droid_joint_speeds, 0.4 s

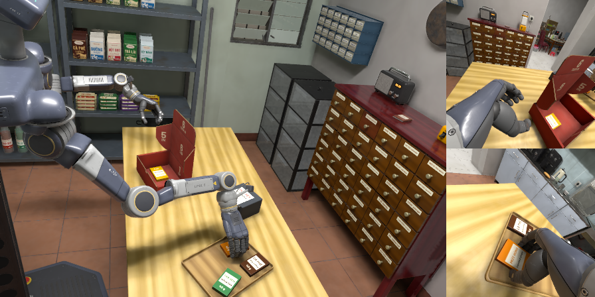R joints 30 55 -51 41 3 -86 93, 597 -442 839, 0 0 -100, 1 -100 0, 50, tips 16 13 124, 21 78 125, 4 78 125, -12 78 122, -27 90 109. L joints 71 63 -83 80 112 -55 1, 536 235 999, -10 -76 -64, -99 13 0, 45, tips 15 -17 124, 21 -76 125, 4 -77 125, -13 -77 122, -27 -79 109. Torso joints 621. Base. Camera 23 -1070 1727, 50 70 -51, 85 -50 15

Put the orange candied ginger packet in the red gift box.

[0.07, 0.08, 0.05, 0.27, 0.01, -0.27, -0.12, 0.63, 0.000, 0.000, 0.000, 0.000, 0.000, 0.000, 0.000, 0.000, 0.000, 0.000, 0.000, 0.000, 0.000, 0.000, 0.000, 0.00, 0.00, 0.00, 0.00, 0.00, 0.00, 0.00, 0.53, 0.000, 0.000, 0.000, 0.000, 0.000, 0.000, 0.000, 0.000, 0.000, 0.000, 0.000, 0.000, 0.000, 0.000, 0.000, 0.000, 0.000, 0.000, 0.000]
